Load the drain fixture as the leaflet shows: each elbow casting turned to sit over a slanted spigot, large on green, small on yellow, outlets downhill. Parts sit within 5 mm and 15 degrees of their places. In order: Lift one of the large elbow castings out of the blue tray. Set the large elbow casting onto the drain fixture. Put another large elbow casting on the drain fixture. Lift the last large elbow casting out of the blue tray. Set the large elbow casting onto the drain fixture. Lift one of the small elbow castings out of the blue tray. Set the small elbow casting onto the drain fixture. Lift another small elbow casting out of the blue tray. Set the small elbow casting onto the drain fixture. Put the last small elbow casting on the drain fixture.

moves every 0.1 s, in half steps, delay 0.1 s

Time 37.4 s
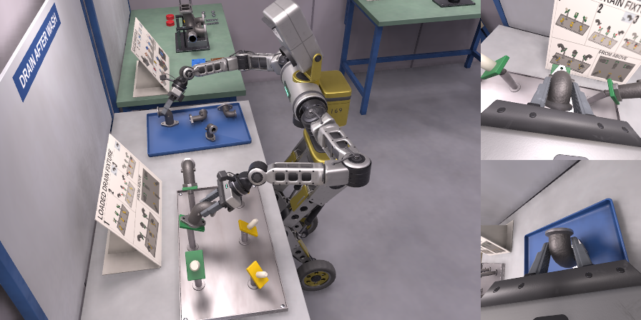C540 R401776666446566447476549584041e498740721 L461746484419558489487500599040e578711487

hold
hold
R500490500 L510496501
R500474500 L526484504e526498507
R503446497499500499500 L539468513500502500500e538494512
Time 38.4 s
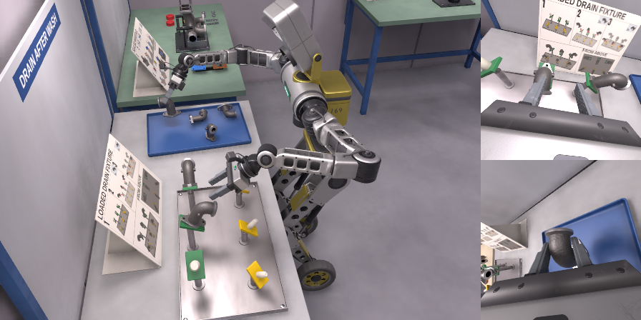C540 R408755656453569445482554582041e495732721 L465735500419558498497499600056e580711488

R553444424492498485500 L441484597504518498500
R556446424492498485500 L441484597503516500500
R556448424492500482500 L442484598503516500500
R556450424493500483500 L447484602504518501500
R556452421492498485500 L453484605504518501500
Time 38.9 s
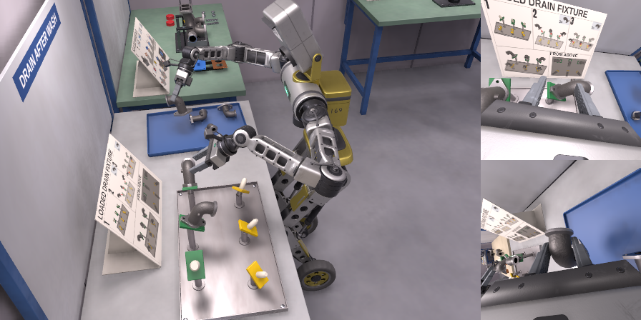C540 R422742636464572440490561579041e490727717 L449730527420559513513496599056e553720485

R556452421492500485500 L460488606503520500500
R555456426493500483500 L471488611501520501500e409514524
R552460432495500485500 L484488614503520500500e422502525
R542466444495500488500 L499488616503520500500e425504530
R533474457494498492500 L511490614503520500500e432506531
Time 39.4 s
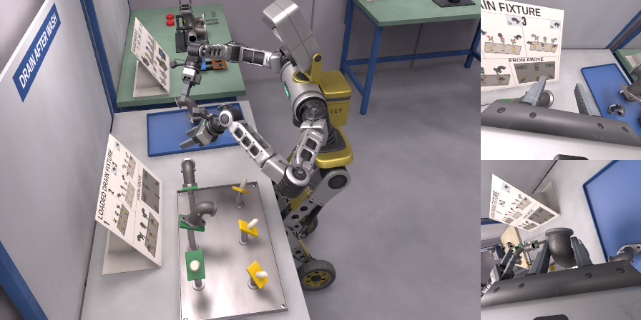C540 R435732618473573437498565576041e485723709 L443727554424559527529493596056e533723490

R521484473495498493500e491490486 L523492613503520500500e441502531
L534492613503522500500
R501494499 L541492611504522501500
L544496608506520500500
L542500604504518498500
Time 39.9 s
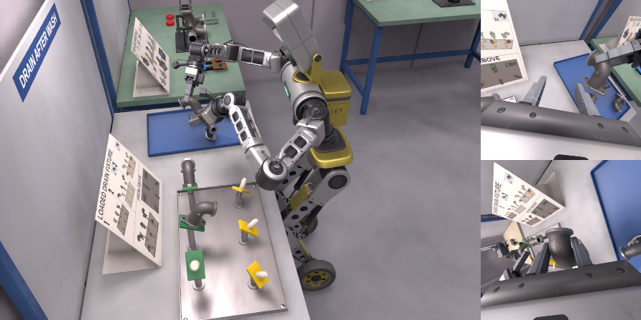C540 R439729613476572435500567574041e483721706 L450726584430557543546491588056e516724499

L536502596503518500500
L522506581503516500500
L511512560501512499500
L502510537500508500500
L500504516
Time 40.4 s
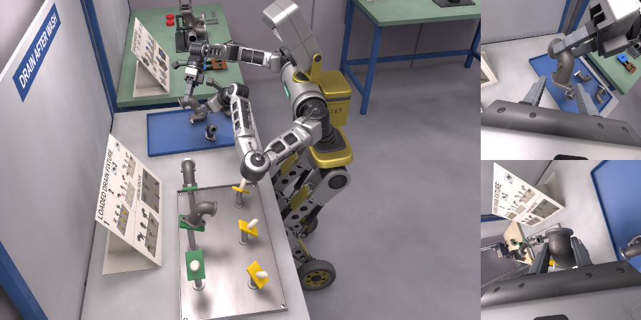C540 R438730613476572435500567574041e483721706 L457727605437557553558489581056e504725511

hold
hold
L487514512503500500500
L472526526
L467532532
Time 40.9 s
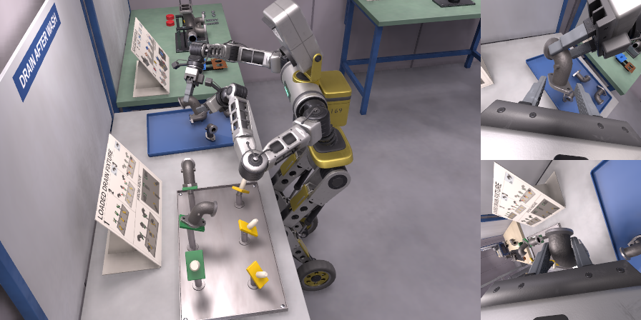C540 R439729613476572435500567574041e483721706 L455730608438557554559488580056e502726513

L465532530500498500500
L470528525
L477522520e490504518
L485514514
L491508508
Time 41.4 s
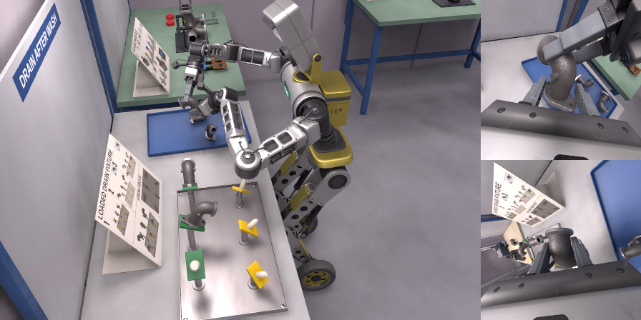C540 R438729613476572435500567574041e483721706 L447737615437557554558488581056e498730519

L496504504
hold
hold
L500500500500500500460
L500500500500500500460
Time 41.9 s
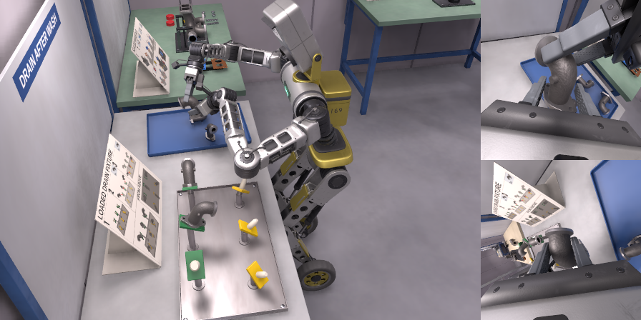C540 R439730613476572435500567574041e483721706 L446738616437557554558488581056e497731521

L500500500500500500460
L501500499500500500490
L501500499500500500490
L501500499500500500490
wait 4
R501498501500500500517
hold
hold
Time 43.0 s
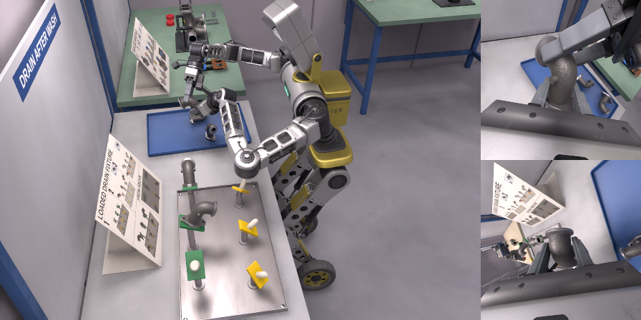C540 R439729613476572435500567574057e483721706 L446738616438557553558488581038e497731520

hold
R502496507
R507482519
R513466533499498501500
R520456547500494503500
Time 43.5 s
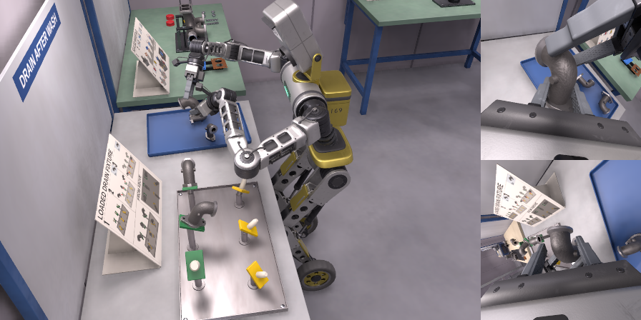C540 R440725617476572435500567574058e484720709 L446738616438557553558487581038e497731520

R522464557503486508532 L501490493501498501500
R524488564505476512500 L499480477501494501500
R525510568505468515500 L499472453504488501500
R525522568507466517500 L498470429504482501500
R524528567508466518500 L497474409506478500500
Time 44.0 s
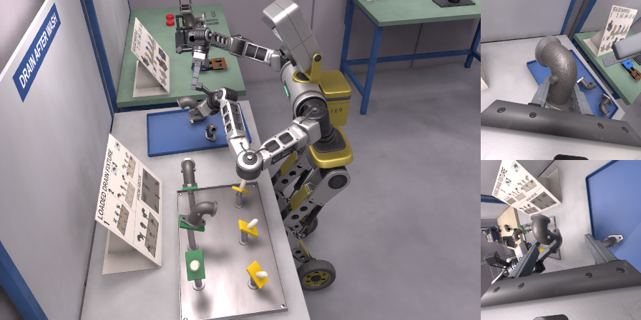C540 R445723633481572433478564574090e491720718 L445734609434556551552486584038e499730517

R524530567507466517500 L497478398507476501500
R524532564507466517500 L496484390507474501500
R524536564507466517500 L496486387506474500500e564492442
R522538565505466518500 L496488387506474500500e570488442
R521538564505466518500 L496488390506474502500e571490450
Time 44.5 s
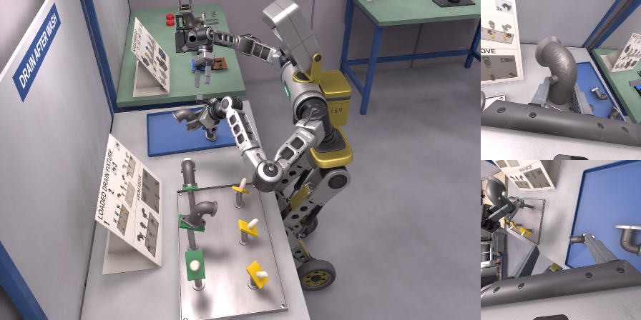C540 R452732652491574433444552564090e506725731 L444729577424554536530480593038e517728499

R522538562508466518500 L497490388506474502500e572492457
R522538562508466518500 L497490385506472500500e571488462
R522542562507468517500 L499494387506472500500e569488467
R522542562507468517500 L499494390507474501500e569486473
R521542561507466517500 L500492388507474501500
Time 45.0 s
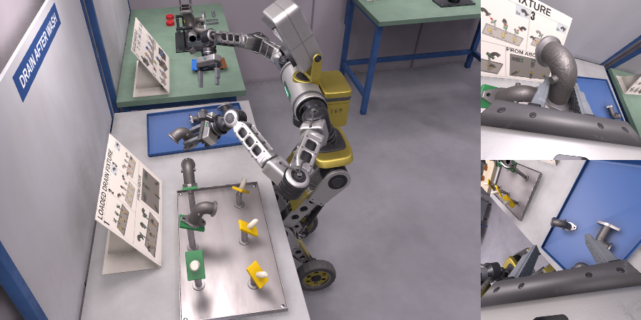C540 R458742667499577436421539548090e515725737 L444728550417553521508475596038e533726490

R521544561505466518500 L503492385504474501500
R522546560505466518500 L504496386504474501500
R522546560508466518500 L506496388506474500500
R522548560508466518500 L507498389506472500500
R521550558507466517500 L509498388506474502500
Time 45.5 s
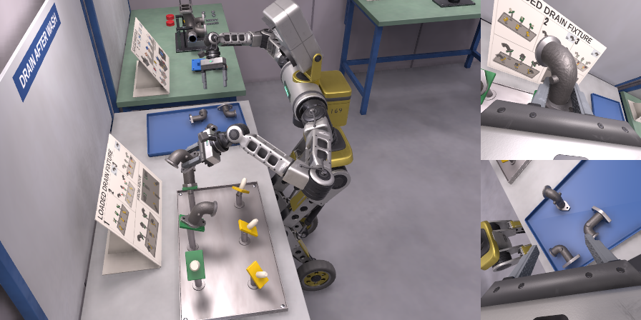C540 R464754683505581441405522522090e526723741 L444727519415552504485469594038e550722485

R520550555507466517500 L510498389506474502500
R522552554507466517500 L511500387506474500500
R519552548505468518500 L513502389506474500500
R517552541505472515500 L516502389504472501500
R513546528505476512500 L517502390504472501500
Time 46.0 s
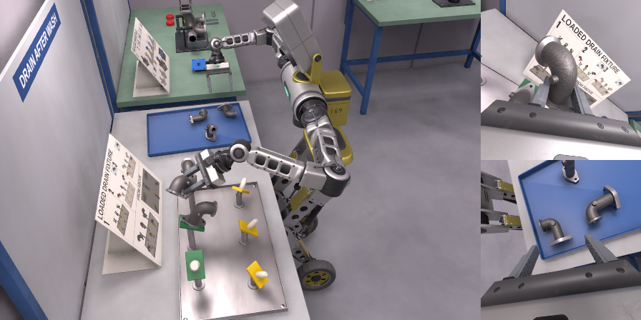C540 R469768697509585447400506493090e534719743 L447728489416553486463463585038e561718485

R509538514505482510500 L517502390506474500500
R507524504502488507500 L517506390506474500500
R503510500 L519506388504474501500
L520508390504474501500
L520510392506474500500
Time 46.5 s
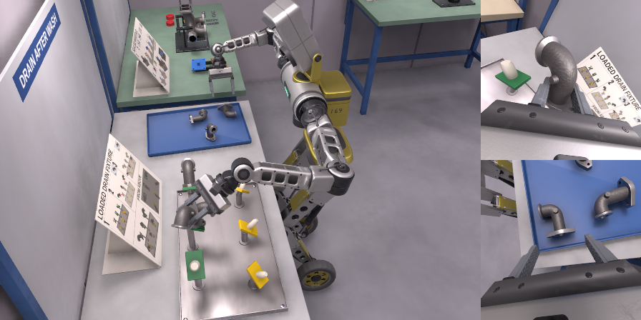C540 R471775700510586450402500481090e535718743 L451731459422554469443459571038e564717485

R501500501 L519516394506474500500
L519520394504472501500
L518524401504474501500
L515530414503478500500
L512536438503480500500
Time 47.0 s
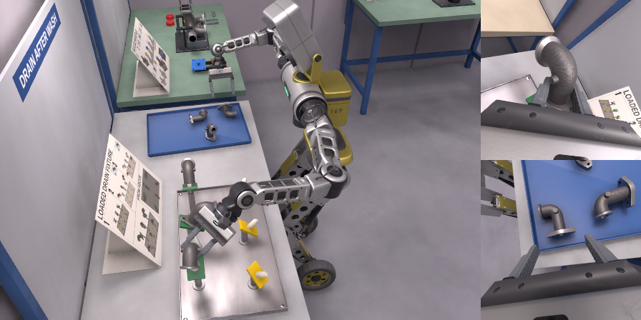C540 R471775700510586450402500481090e535718743 L456737431431557455428455553038e559719485

L507536468503484500500
L502526491500492500500
L501510499
hold
hold
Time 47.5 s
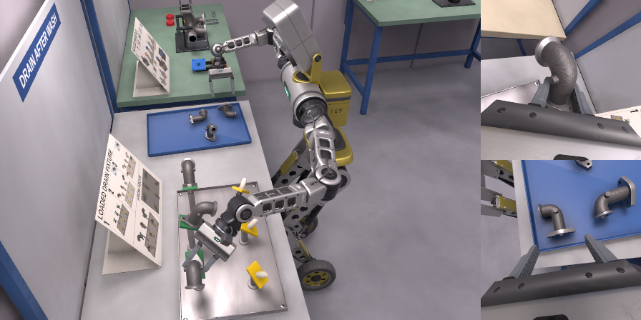C540 R471775700510586450402500481090e535718743 L457744424436558450423454545038e556722485

L500496503
R501510493501500501500 L499502507
R505530483 L498510514499498499500
R506546476 L498516517
R505550473500498500500 L497516519
R505546473 L500516518
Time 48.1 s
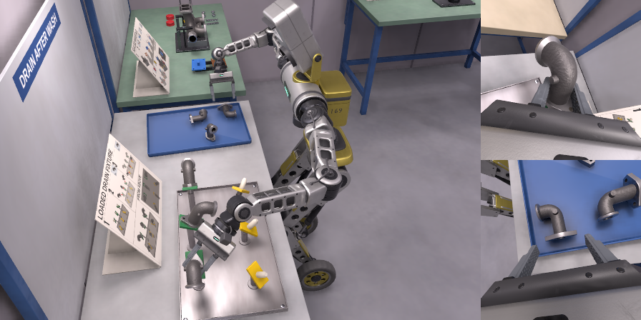C540 R471781697509587451402500481090e534719743 L457747426437559449423455544038e557722485

R504538477 L498518520
R505528486 L497522521
R504520490 L499522523
R501510496500500500460 L499522523
R501504499500500500460 L498516520
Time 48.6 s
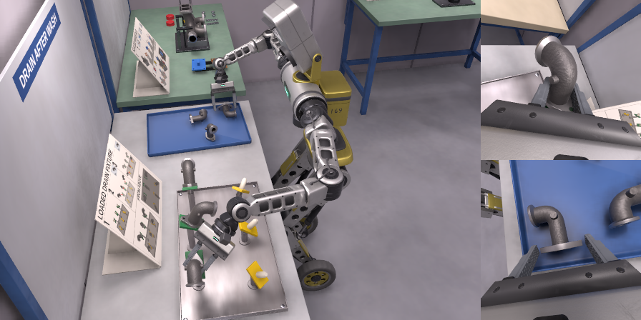C540 R473790691510587451402500480090e532722742 L456753431437559449423455544038e559721485

R500500500500500500460 L499512513
R500500500500500500490 L500502506
R500500500500500500490
R500500500500500500490 L500500503
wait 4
L500502503501500499517
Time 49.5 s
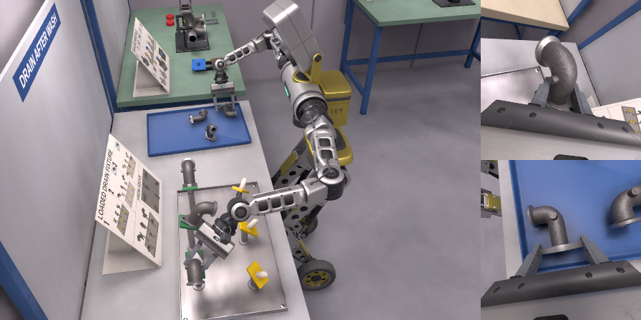C540 R473790691510587451402500480074e532723742 L456756434436558449423455544038e559721485

hold
hold
hold
R500490500 L507494504
R500472500 L518484513
R497448495499500501500 L531470525500502500500
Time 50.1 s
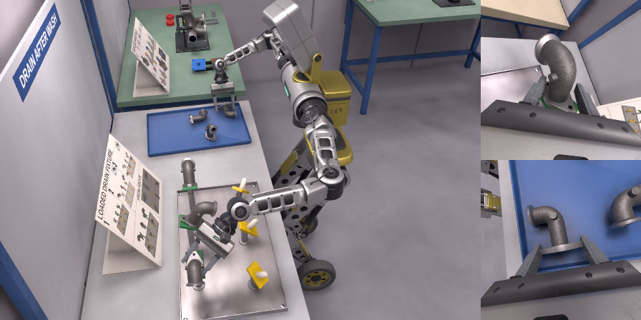C540 R473790691510587451402500480074e532723742 L456756435437559449423455544055e560721485

R493428483495498503500 L540454536501506501500
R489424461489494504500 L537442554506514500491e558462506
R479430433486492504500 L526438574510524501500e553472509
R473440412485490505500 L514440590513532501500e545478510
R471446405485488508500e445532481 L508448600514534502500e535482509
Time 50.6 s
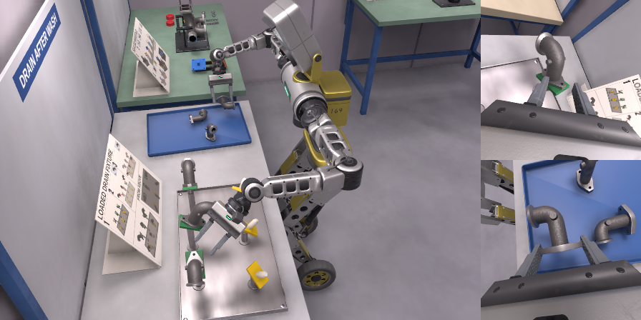C540 R470773683509584447403496477074e530723742 L465743447432560458428453550046e573712486

R471450405484490510500 L504452607514534502500e530488508
R469452406483490507500 L502458609514534502500e519492506
R468454403483490507500 L500462612514534502500e513500503
R468454403483490507500 L499466613514534502500
R470454404482490508500 L497468615514534502500
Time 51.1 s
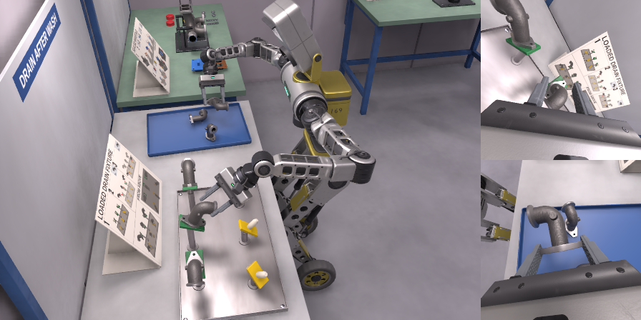C540 R462760657510577437406486468074e513732734 L466731475423562488445445563046e580709488

R470456404482490508500 L497470615514536502500
R468458403483490507500 L499472616514536502500
R470460401483490507500 L497474615514534502500
R470460401483490507500 L496476616513534501500
R470460404483490507500 L496478616513534501500
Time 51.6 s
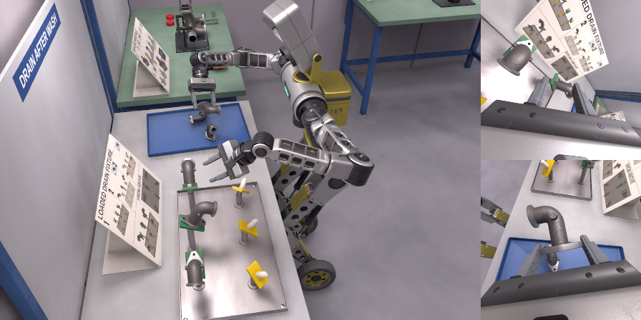C540 R453748628511567427412473462074e491737715 L466723509423560523469435569046e575712487

R470460404485490508500 L497480615514534502500
R470460401485490508500 L497482615514532502500
R471462405483490507500 L494488615514532502500
R474466415483492507500 L494490615514534502500
R476472431488494505500 L493494614513534503500
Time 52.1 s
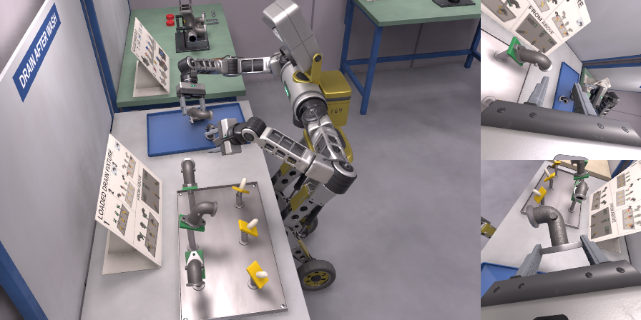C540 R445738602515557419418462458074e479736694 L465718540434555552491426567046e559718485

R483478447490494505500 L493498614513532503500e421522505
R490486469 L491506607513530501500
R495494488 L489512597511528502500
R499498499 L488520577510524501500
L489522555507518501500
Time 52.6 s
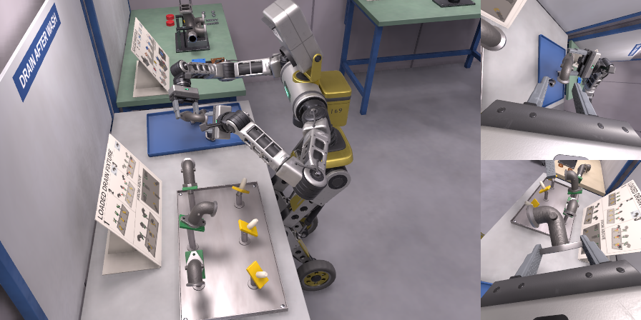C540 R441735592516554417420457457074e477734686 L463719566450548572509420559046e543723487

L492516530506512502500
L498508511
hold
hold
R500498500499500499500
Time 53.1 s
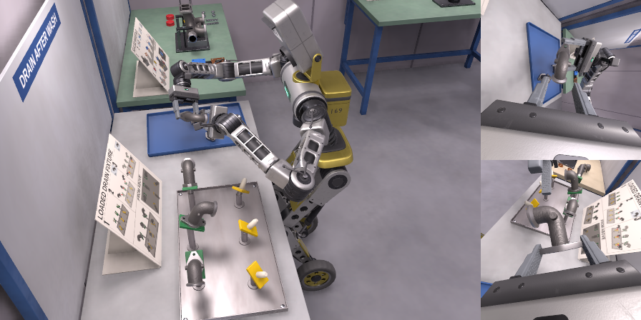C540 R441735592516554417420457457074e477735686 L461723574457544579515417554046e537727489

L495506509
L485514526500500497500
L476522540
L473524543500498500500
L476522540
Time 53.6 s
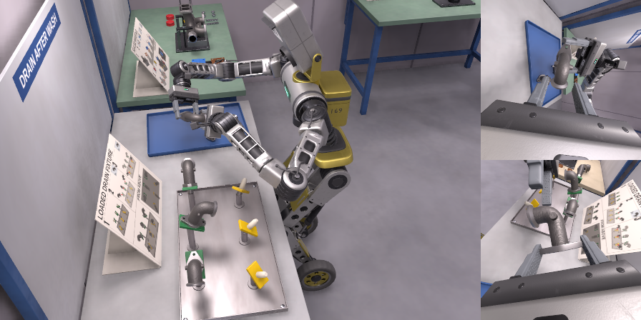C540 R441735592516553417420457457074e477735686 L457726580457545579514417554046e531728491

L481518534
L486512525
L494508516
L498504509
hold
